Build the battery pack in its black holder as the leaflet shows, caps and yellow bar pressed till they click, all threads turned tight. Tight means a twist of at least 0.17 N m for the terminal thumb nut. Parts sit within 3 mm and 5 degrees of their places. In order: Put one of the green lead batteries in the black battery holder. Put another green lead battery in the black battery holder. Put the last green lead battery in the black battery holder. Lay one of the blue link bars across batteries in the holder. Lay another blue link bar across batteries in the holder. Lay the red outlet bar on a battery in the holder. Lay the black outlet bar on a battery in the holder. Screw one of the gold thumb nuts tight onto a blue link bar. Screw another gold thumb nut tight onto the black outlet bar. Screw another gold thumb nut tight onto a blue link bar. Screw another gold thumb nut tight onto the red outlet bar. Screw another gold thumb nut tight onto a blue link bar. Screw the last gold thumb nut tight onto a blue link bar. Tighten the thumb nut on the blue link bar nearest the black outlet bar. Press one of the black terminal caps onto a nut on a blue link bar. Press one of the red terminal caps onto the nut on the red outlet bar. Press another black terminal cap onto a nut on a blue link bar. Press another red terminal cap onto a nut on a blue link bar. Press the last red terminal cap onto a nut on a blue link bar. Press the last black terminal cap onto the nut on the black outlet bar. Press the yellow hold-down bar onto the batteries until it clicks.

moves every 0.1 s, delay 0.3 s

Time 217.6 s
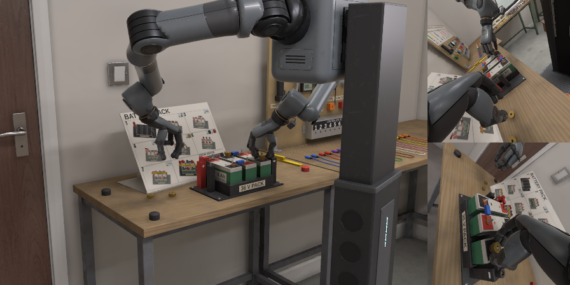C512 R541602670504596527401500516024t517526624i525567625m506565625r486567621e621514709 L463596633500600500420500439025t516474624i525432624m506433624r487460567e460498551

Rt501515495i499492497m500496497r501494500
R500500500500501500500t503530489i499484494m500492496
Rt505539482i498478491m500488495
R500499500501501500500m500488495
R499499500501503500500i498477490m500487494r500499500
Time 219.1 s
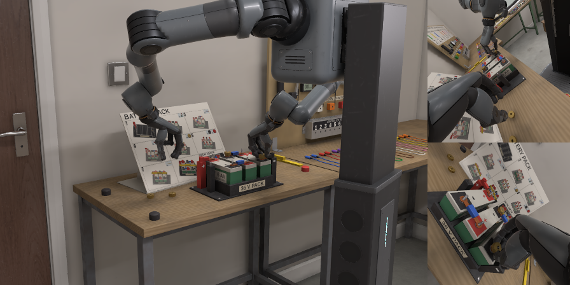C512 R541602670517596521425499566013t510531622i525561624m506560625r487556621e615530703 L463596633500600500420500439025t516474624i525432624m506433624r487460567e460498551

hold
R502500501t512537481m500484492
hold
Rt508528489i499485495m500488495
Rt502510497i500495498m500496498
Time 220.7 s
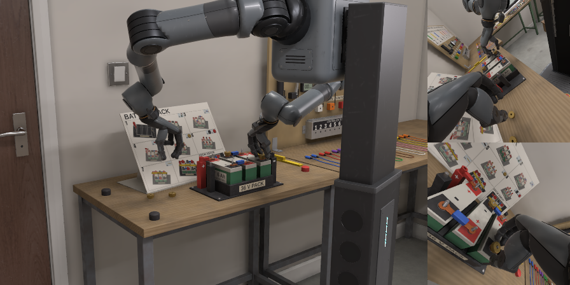C512 R541602670523596515445500584037t516520623i526574624m506572625r485571621e613536698 L463596633500600500420500440025t516474624i525432624m506433624r487460567e460498551

R502500500499465500500
R502500500499463500500
R502500500499463500500e513463516
R501500499499466500500
R501500500499479500500
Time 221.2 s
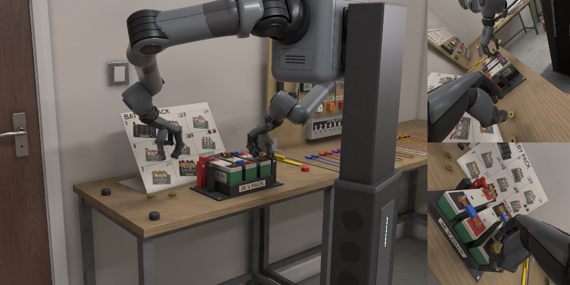C512 R541602670516596523419500558037t516520623i526573624m506574625r485573621e616527704 L463596633500600500420500439025t516474624i525432624m506433624r487460567e460498551

R501500500500492501500
R500500500
hold
Rt500502500i500498500m500497500r500497500
R500501500t500504500i500496500m500495500r500495500
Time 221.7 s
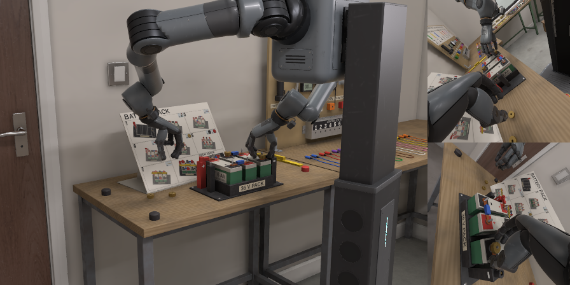C512 R541602670504596528401500515036t516520623i526573624m506574625r485573621e621514710 L463596633500600500420500439025t516474624i525432624m506433624r487460567e460498551

R500501500499501499500t500504500m500495500r500495500
Rt500504500i500496500m500494500r500495500
R500499499500501500500t500504500i500496500m500494500r500495500
Rt500504500i500496500m500494500r500495500
Rt500504500i500496500m500494500r500495500
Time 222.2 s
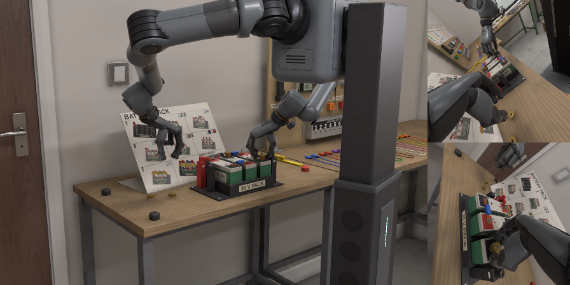C512 R541602670504596527401500516029t516524623i526569624m506569625r485569621e621514709 L463596633500600500420500439025t516474624i525432624m506433624r487460567e460498551

Rt500504500i500496500m500494500r500495500
R500500500500501500500t500504500i500496500m500494500r500494500
Rt501507498i500497499m500497498
R501500500500501500500t503522492i499489496m500494496
Rt505535484i499482492m500490494
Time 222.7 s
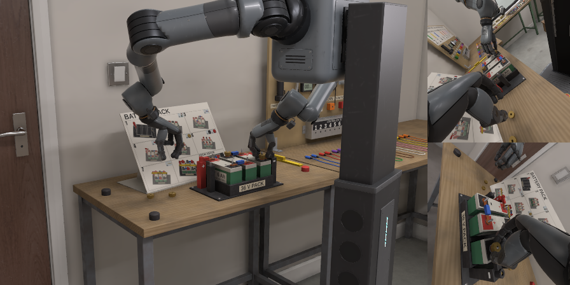C512 R541602670505596527401500516018t516528624i525564625m506560625r486561621e620515709 L463596633500600500420500439025t516474624i525432624m506433624r487460567e460498551

R500500500500501500500t505537482i498479491m500488494
R499499500500503500500t504530487i498481493m500489495r500499500
R499499501500507500500t504525491i499485495m500490496
R498499501500515500500
R498499501501522500500t505526490e490520494
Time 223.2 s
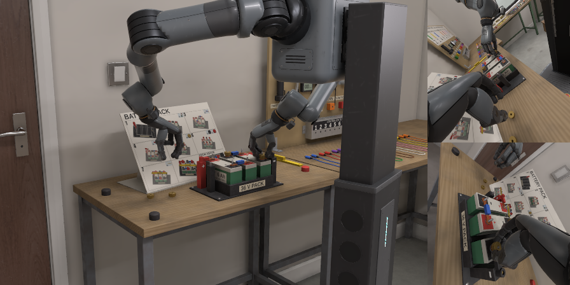C512 R541602670505596527402500519013t516532623i525563624m506560625r487557621e621515709 L463596633500600500420500439025t516474624i525432624m506433624r487460567e460498551

R499500501501527500500t506530487i499483494m500489495
R499500501500529500500t508534485i498481493m500488495
R499499501500529499500t510537482i498480492m500487494
R499499501501527499500e487524486
R499499500501523499500
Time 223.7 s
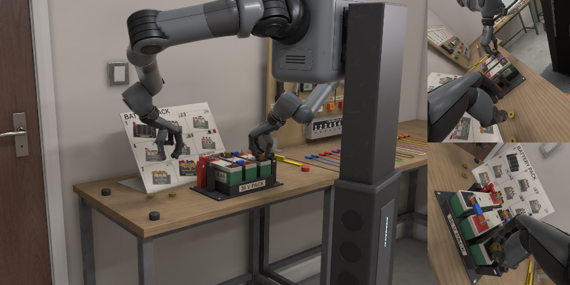C512 R541602670514596523415500553013t513531623i525561624m506560625r487556621e617524706 L463596633500600500420500439025t516474624i525432624m506433624r487460567e460498551

R499499499500518499500t514536482m500490495
R500499499500510499500
hold
Rt516537482
R500499499500501500500
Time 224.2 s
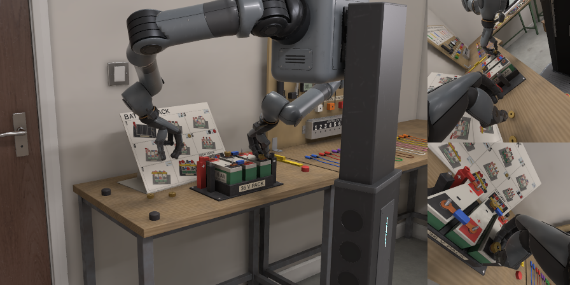C512 R541603670523596515444500583011t509532622i525561624m506558624r487556621e613535699 L463596633500600500420500439025t516474624i525432624m506433624r487460567e460498551

Rt517537482i498479491
hold
Rt514529489i499484494m500492496
Rt505510498i499494499m500497499
R500500499t500499500i500501500m500501500r500501500
R500499499i500501500m500501500r500502500
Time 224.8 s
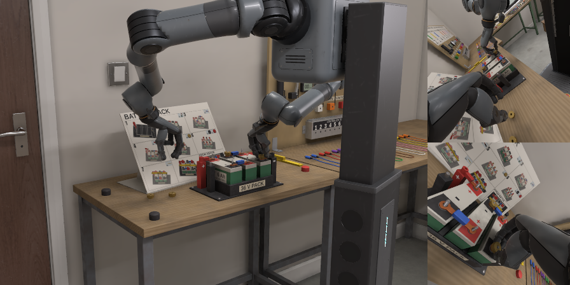C512 R541603670522596515444500583011t510532622i525562624m506558624r487556621e613536699 L463596633500600500420500439025t516474624i525432624m506433624r487460567e460498551

Rt500499500i500502500m500502500r500503500
Rt501499500i500502500m500502500r500503500
R500499500t502494500i501505500m500507500r499507500
Rt505488500i501513500m500512499r499510500
R500499500t506490500m500512499r499510500
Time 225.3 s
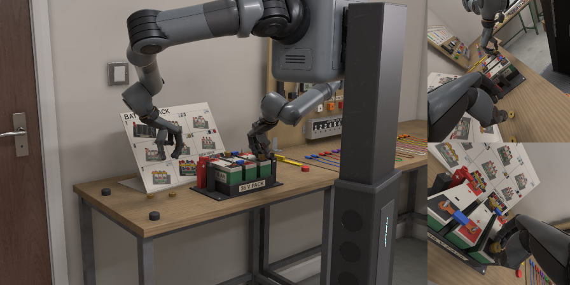C512 R541602670522596515445500583017t509529623i525564624m506561625r486558621e612536698 L463596633500600500420500439025t516474624i525432624m506433624r487460567e460498551

Rt505495501i501506500m500507500r499510500
R500497500i500499500
R500488502i500497500r500503500
R499479507t501501500
R498483526499501502500e509479514
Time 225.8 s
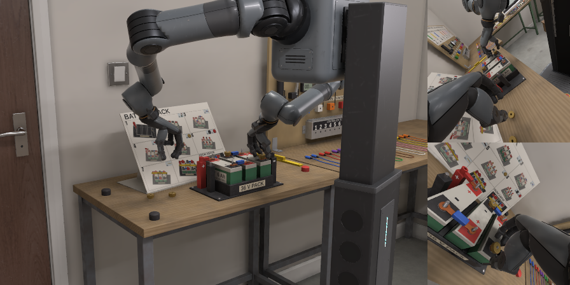C512 R541602670523596515445500583040t515519623i526577624m506574624r485571621e612536698 L463596633500600500420500439025t516474624i525432624m506433624r487460567e460498551

R496492545497502504500e517468519
R495500557496503506500e521465516
R495505561496503507500e521467512
R495508562496503508500e518470509
R495511560496504508500
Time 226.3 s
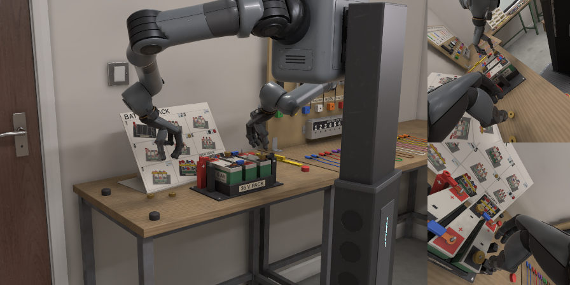C512 R539595681520597512446500584038t516519623i526574624m506574624r485574621e617527704 L463596633500600500420500439025t516474624i525432624m506433624r487460567e460498551

R496519554496504508500
R497528546497503508500
R499534533498502506500
R500536519498502504500
R501533508499501503500e494516495
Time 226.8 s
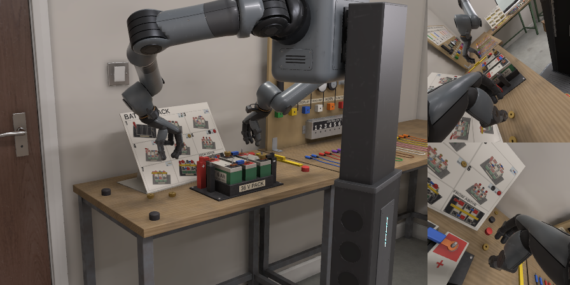C512 R536601713508600503452501588038t517520623i526574624m506574624r485574621e625514708 L463596633500600500420500439025t516474624i525432624m506433624r487460567e460498551

R501526502
R500514500500500501500
R500505499
hold
hold
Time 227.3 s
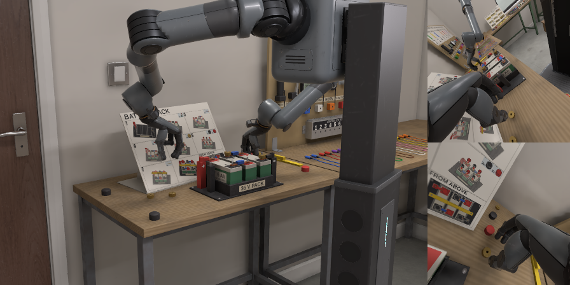C512 R535618723501600500454500589038t517520623i526574624m506574624r485574621e623521706 L463596633500600500420500439025t516474624i525432624m506433624r487460567e460498551

R500507498
R500513498
R500517498
R500518499
R500515499
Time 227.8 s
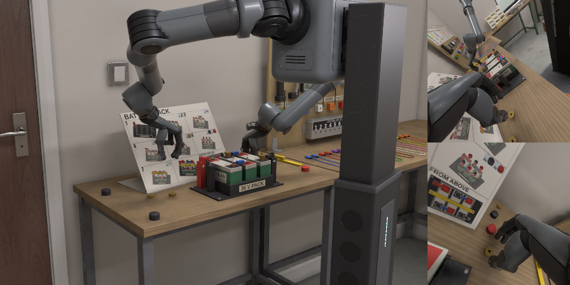C512 R535621723500600500454500589038t517520623i526574624m506574624r485574621e622523705 L463596633500600500420500439025t516474624i525432624m506433624r487460567e460498551

R500510500
R501505500
hold
hold
hold
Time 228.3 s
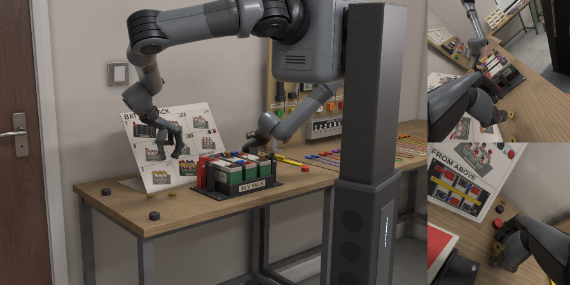C512 R534629722500600500454500589038t517520623i526574624m506574624r485574621e620528702 L463596633500600500420500439025t516474624i525432624m506433624r487460567e460498551

R500501500500500500500t500505500i500496500m500495500r500495500
hold
Ri500496500m500495500r500495500
Rt501505500i500496500m500495500r500495500
Ri500496500m500495500r500495500
Rt500505500i500496500m500495500r500495500
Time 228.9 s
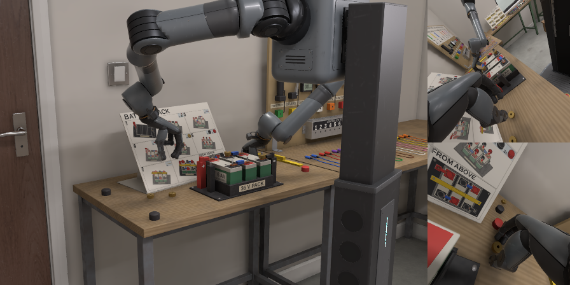C512 R534629722500600500454500589033t516522624i526572624m506571624r485570621e620528702 L463596633500600500420500439025t516474624i525432624m506433624r487460567e460498551

Rt500505500i500496500m500495500r500495500
Rt500506500i500496500m500495500r500495500
Rt500506500i500496500m500495500r500494500
Rt501507499i500495500m500495500r500494500
Rt501508499i500495500m500497500r501494500
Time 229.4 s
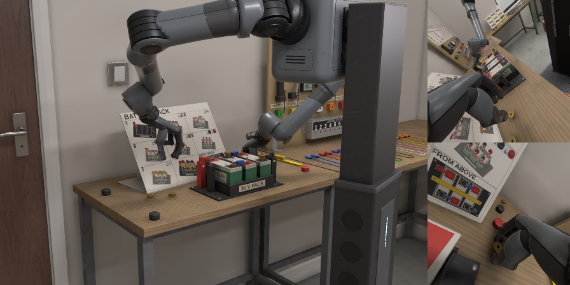C512 R534629722500600500454500589023t516525624i525566625m506564625r486563621e620528702 L463596633500600500420500439025t516474624i525432624m506433624r487460567e460498551

Rt501505499i500499500m500499500r500498500
Rt501509498i500498499m500498499
Rt501514496i500496498m500497498
Rt502517496i499493498m500496498
Rt501515496
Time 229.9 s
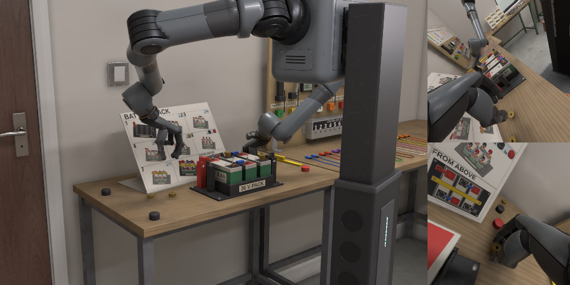C512 R534629722500600500454500589017t516527624i525562625m506559625r487555621e620528702 L463596633500600500420500439025t516474624i525432624m506433624r487460567e460498551

R500495501i499492498m500495498r500499500
R500484501
R498471496t502514496e506482509
R495461487e506479510
R491458477e504484507
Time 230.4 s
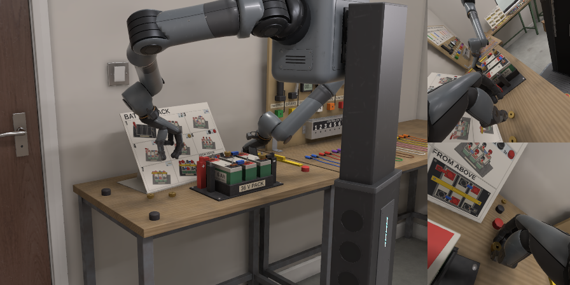C512 R534628722500600500454500589015t516530624i525563625m506560625r487555621e620528703 L463596633500600500420500439025t516474624i525432624m506433624r487460567e460499551

R487459467e500490505
R485462462
R485466461
R486472464
R488477468
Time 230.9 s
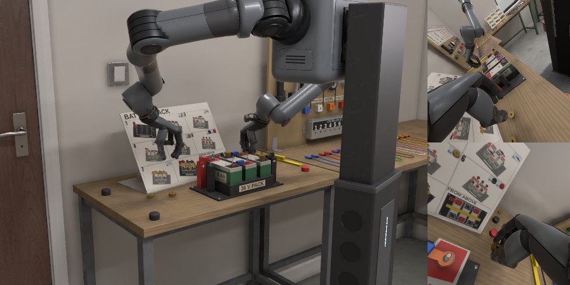C512 R531608713499600500454500589015t516530624i525563625m506560625r487555621e623519706 L463596633500600500420500439025t516474624i525432624m506433624r487460567e460498551

R491486475
R494500483e490508498
R497507491
R499504497
hold
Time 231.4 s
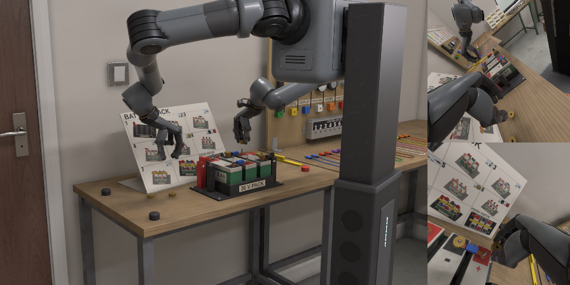C512 R525594694500600500454500589015t516530624i525563625m506559625r487555621e618523706 L463596633500600500420500439025t516474624i525432624m506433624r487460567e460498551

hold
hold
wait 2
R501502500
R502503500
R501504499
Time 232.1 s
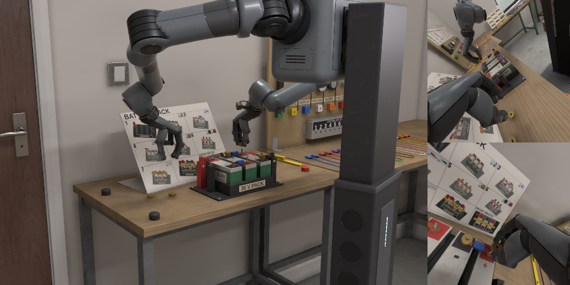C512 R524596692500600500454500589015t516530624i525563625m506559625r487555621e617525706 L463596633500600500420500439025t516474624i525432624m506433624r487460567e460498551

R501505499
R500505500
R500505500
R500505500
R500504500
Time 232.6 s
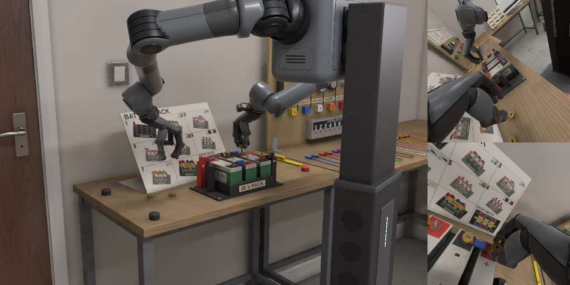C512 R524598692500600500454500589015t516530624i525563625m506559625r487555621e617525705 L463596633500600500420500439025t516474624i525432624m506433624r487460567e460498551

R500504500
R500504500
R500505500
hold
R500500500
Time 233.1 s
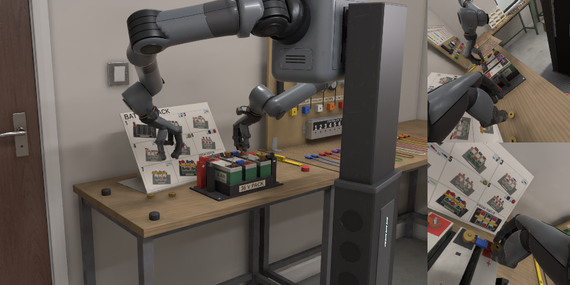C512 R524601692500600500454500589015t516530624i525563625m506560625r487555621e617526704 L463596633500600500420500439025t516474624i525432624m506433624r487460567e460498551

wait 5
R500500499t502513497i499492497
R500501499t501506499i500496499m500497499
Rt500499500i500500501m500500499
R500500499i500501500m500501500r500501500
R498500498t500499500i500502500m500502500r500502500
R485501492t500498500i500502499m500502500r500503500
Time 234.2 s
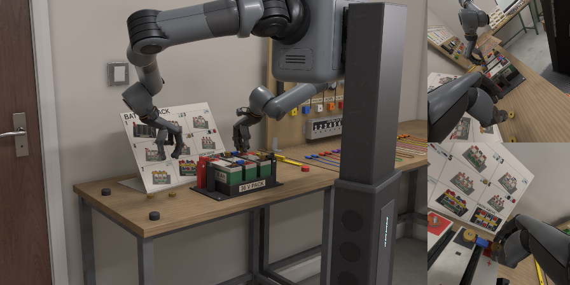C512 R524601692500600500454500589016t516529624i525563625m506560625r487555621e617527704 L463596633500600500420500439025t516474624i525432624m506433624r487460567e460498551

R473503484t500497500i500503500m500503500r500504500
R479502477t501492500i501508500m500509499r499512500
R493500475m500511499r499514499
R512500485t501496500m500508500r499510498
R528500501m500502500r500502497e522488505
R536500512r500495497e528480508
